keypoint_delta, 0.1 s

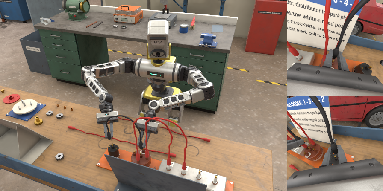R -203 888 905, 13 50 -86, -99 0 -15, 17. L -36 895 845, -33 50 -80, -93 0 38, 17. Base. Camera 1070, -2 58 82, 100 3 0

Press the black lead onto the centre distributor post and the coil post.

R503508501484500497518500502 L499507500516500494485500507 B500500500
